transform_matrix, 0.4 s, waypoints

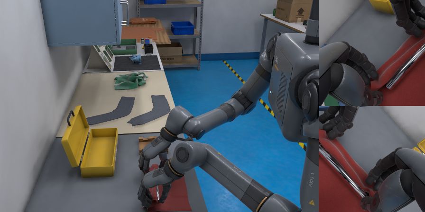R 505 -13 797, -1 -1 -100, 89 46 -1, 22, tips 17 28 124, 25 67 124, 6 65 124, -14 66 121. L 480 124 798, -1 -1 -100, -100 2 1, 22, tips 17 -28 123, 25 -66 125, 6 -66 124, -14 -65 121. Base. Camera 351 889 1495, 13 -89 -43, -99 -14 -1
right matrix: -0.463 0.886 -0.008 0.505 0.886 0.463 -0.009 -0.013 -0.004 -0.011 -1.000 0.797; gripper: 0.022; thumb: 0.017 0.028 0.124; index: 0.025 0.067 0.124; middle: 0.006 0.065 0.124; ring: -0.014 0.066 0.121
left matrix: -0.023 -1.000 -0.005 0.480 -1.000 0.023 -0.011 0.124 0.011 0.005 -1.000 0.798; gripper: 0.022; thumb: 0.017 -0.028 0.123; index: 0.025 -0.066 0.125; middle: 0.006 -0.066 0.124; ring: -0.014 -0.065 0.121
base: 0.000 0.000 0.000

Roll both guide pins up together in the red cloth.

right matrix: -0.395 0.919 -0.009 0.479 0.919 0.395 -0.008 -0.027 -0.004 -0.011 -1.000 0.797; gripper: 0.024; thumb: 0.017 0.026 0.124; index: 0.026 0.067 0.124; middle: 0.006 0.068 0.124; ring: -0.014 0.068 0.121
left matrix: -0.035 -0.999 -0.010 0.450 -0.999 0.035 -0.007 0.111 0.008 0.009 -1.000 0.798; gripper: 0.024; thumb: 0.017 -0.026 0.124; index: 0.025 -0.067 0.125; middle: 0.006 -0.067 0.124; ring: -0.014 -0.068 0.121
base: 0.000 0.000 0.001
